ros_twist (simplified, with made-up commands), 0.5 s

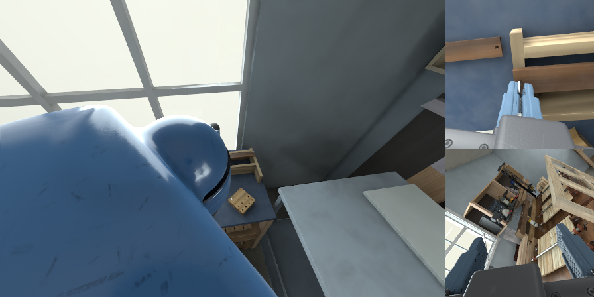R 168 -761 1669, -9 -100 -1, -72 7 -69, 94. L 349 707 988, 0 0 -100, 81 -59 0, 7. Base. Head 62 46. Camera 68 70 1762, 33 61 -72, 88 -47 0

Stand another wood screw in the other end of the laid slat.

right_twist: {linear: {x: 0.000, y: 0.000, z: 0.000}, angular: {x: 0.00, y: 0.00, z: 0.00}}
right_gripper: {position: 0.094}
left_twist: {linear: {x: 0.001, y: -0.002, z: -0.002}, angular: {x: 0.00, y: 0.00, z: 0.00}}
left_gripper: {position: 0.008}
cmd_vel: {linear: {x: 0.000, y: 0.000}, angular: {z: 0.000}}
head: {pan: 0.00, tilt: 0.00}
